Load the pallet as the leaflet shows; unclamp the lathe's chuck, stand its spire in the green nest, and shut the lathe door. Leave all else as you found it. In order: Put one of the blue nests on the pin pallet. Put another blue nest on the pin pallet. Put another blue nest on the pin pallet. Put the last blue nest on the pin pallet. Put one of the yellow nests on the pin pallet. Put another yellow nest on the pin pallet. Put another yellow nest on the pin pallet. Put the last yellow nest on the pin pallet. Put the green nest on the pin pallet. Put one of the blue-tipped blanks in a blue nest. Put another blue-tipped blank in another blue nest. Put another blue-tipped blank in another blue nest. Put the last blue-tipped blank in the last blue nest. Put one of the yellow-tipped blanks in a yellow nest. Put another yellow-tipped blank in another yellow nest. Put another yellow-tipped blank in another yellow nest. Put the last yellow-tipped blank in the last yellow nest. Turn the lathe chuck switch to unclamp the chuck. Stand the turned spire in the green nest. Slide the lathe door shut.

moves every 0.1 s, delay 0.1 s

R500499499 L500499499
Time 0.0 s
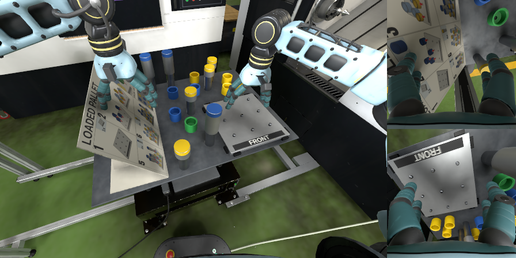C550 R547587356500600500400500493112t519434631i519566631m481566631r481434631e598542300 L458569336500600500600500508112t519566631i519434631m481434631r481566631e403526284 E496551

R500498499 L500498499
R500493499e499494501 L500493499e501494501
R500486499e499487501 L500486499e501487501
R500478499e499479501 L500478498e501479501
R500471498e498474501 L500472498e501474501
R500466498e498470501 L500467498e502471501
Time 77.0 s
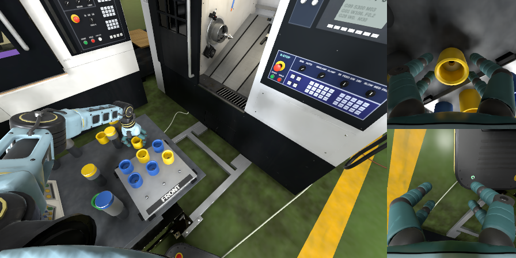C548 R561747224500600500404500529063t519460631i519540631m481540631r481460631e573617224 L427662375500600500600500508060t519538630i519462631m481462631r481538631e412569311 E517549

L501499499t500488500i500512500m500512500r500488500
hold
Lt500488500i500512500m500512500r500488500
Lt500489500i500512500m500512500r500488500
Lt500498500i500504499m500504499r500496499
Lt500493498i500512497m500513497r500489497
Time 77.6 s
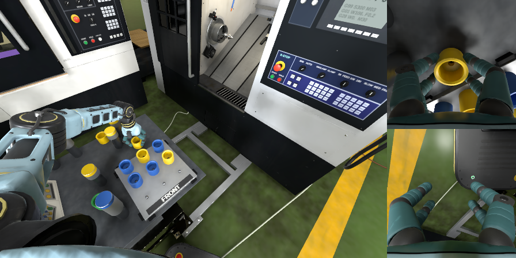C548 R561747224500600500404500529063t519460631i519540631m481540631r481460631e573617224 L428662375500600500600500507038t519526631i519472631m481472632r481527631e412569311 E517549

Lt499488496i500521493m500522493r500480493
Lt499491497i500516495m500516495r500485495
Li500515496r500486496
hold
Li500514496
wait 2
L501488499
L501475498
L504458495500499499500
L508448489t500490497i500515495m500516495r500485495
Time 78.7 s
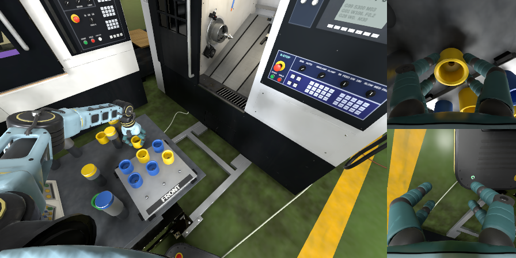C548 R561747224500600500404500529063t519460631i519540631m481540631r481460631e573617223 L428660375500600500600500508036t519526630i519474631m481474631r481526631e411567310 E517549

L516446478500498500500t500488497i500518495m500519494r500482495
L525452466499498500500t500487496i500520493m500521493r500480493
L532463456499497500500t500487496i500521493m500522492r500479493
L538473450498497500500e482486485
L540483446498496500500e487490488
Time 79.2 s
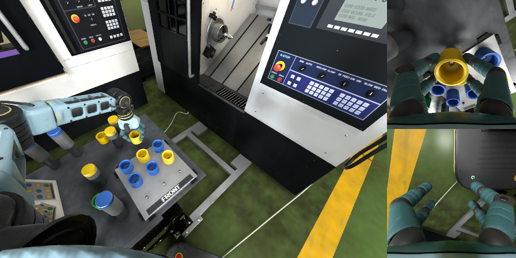C548 R561747224500600500404500529063t519460631i519540631m481540631r481460631e573617224 L433643368500600501600500510035t519525630i519474631m481474631r481526631e400558304 E517549

L542490444498496500500
L542496443498496499500
L543500443498496499500
L542503443498496499500
L543507443498496500500
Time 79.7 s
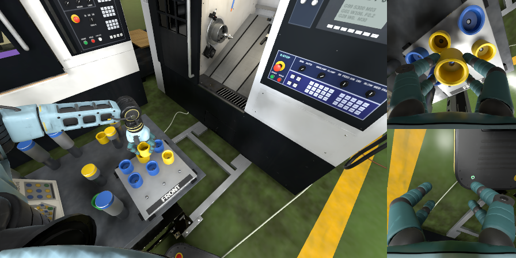C548 R561747225500600500404500529063t519460631i519540631m481540631r481460631e573617224 L449637348500600500599500515035t519525630i519474631m481474631r481526631e395556300 E517549

L541513445498497500500
L539519449498497500500
L531526459499497499500
L523531469499498499500e516513513
L513530481
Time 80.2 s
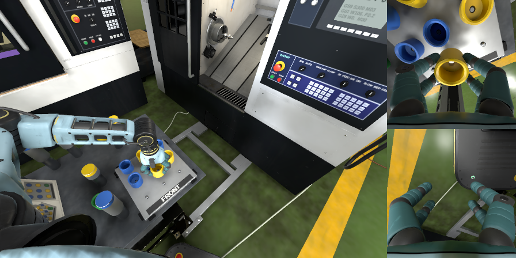C548 R561748225500600500404500529063t519460631i519540631m481540631r481460631e573617224 L466643325500600498598501520035t519525630i519474631m481474631r481526631e399560304 E517549

L507525490
L502515495
L501508497
hold
hold
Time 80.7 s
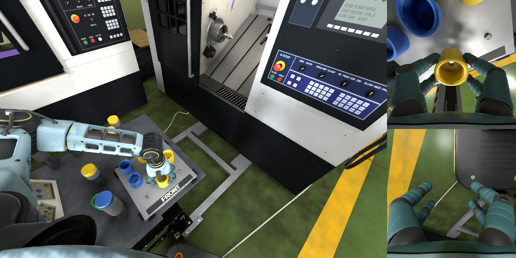C548 R561747225500600500404500529063t519460631i519540631m481540631r481460631e574617224 L470652320500600497598500521035t519525630i519474631m481474631r481526631e403563306 E517549

hold
L500502500502500500500
L500506500503500501500
L500510500503500501500
L500512499
L500513499
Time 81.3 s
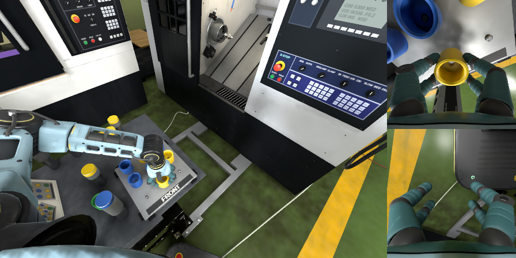C548 R561747225500600500404500529063t519460631i519540631m481540631r481460631e574617224 L470653321500600499598500521035t519525630i519474631m481474631r481526631e404564306 E517549

L499513499
L499509499
hold
hold
hold
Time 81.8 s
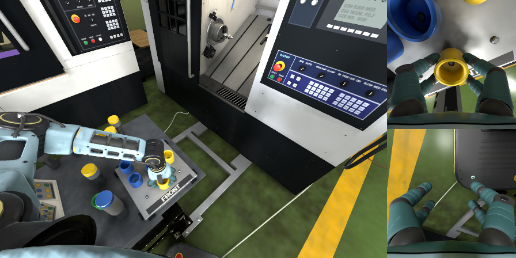C548 R561747225500600500404500529063t519460631i519540631m481540631r481460631e574617224 L470659321499600500598501521035t519525630i519474631m481474630r481525631e405566307 E517549

Lt499490497i500516495m500517495r500484495
L501498500t500497499i500506499m500506499r500495499
Lt500501500i500499500m500499500r500501500
Lt500503500i500497500m500497500r500503500
Lt500505500i500495500m500495500r500505500
Lt500512501i500489500m500489500r500512500
Lt499509501m500489500
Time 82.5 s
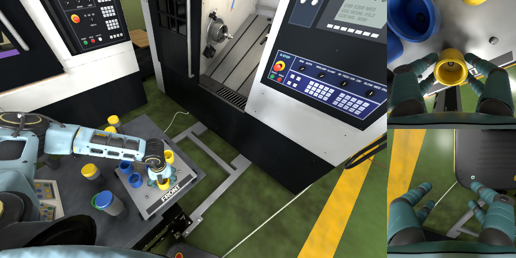C548 R561747225500600500404500529063t519460631i519540631m481540631r481460631e574617224 L470658321499600500598500521044t519530630i519470631m481469631r481530631e405566307 E517549

Li500494500m500493500r500507500
Lm500498500
Lt500501500
L499500498
hold
hold
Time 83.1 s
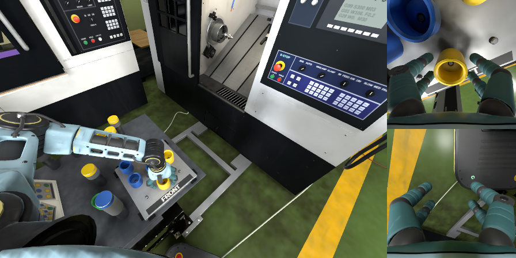C548 R561747225500600500404500529063t519460631i519540631m481540631r481460631e574617224 L470658321499600500598500521059t519538631i519462631m481461631r481538631e405566307 E517549

hold
hold
L500488499
L498476500
L490463506502501501500
L480458513503501501500
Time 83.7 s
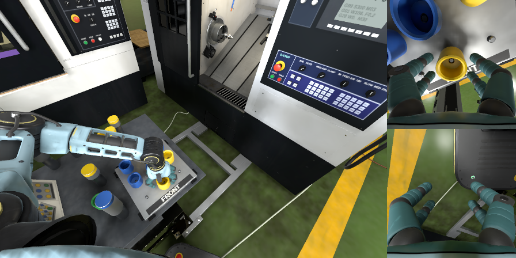C548 R561747225500600500404500529063t519460631i519540631m481540631r481460631e574617224 L469654321500600500598500521059t519538631i519462631m481461631r481538631e404565306 E517549

L467461522505503501500
L456467529506503501500
L448473534507504502500
L445477536507504502500
L444479537508505502500
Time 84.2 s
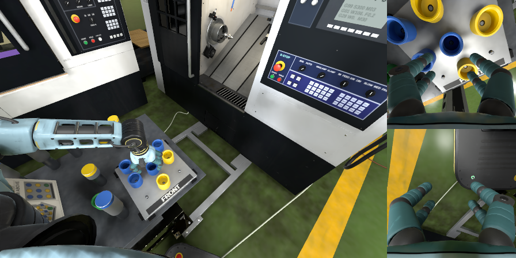C548 R561747225500600500404500529063t519460631i519540631m481540631r481460631e574617224 L456641330499600507598500518059t519538631i519462631m481461631r481538631e393557297 E517549

L444480537508505502500
L444480537509505502500
L444481537509504501500
L444482536508504501500
L444482537508504501500
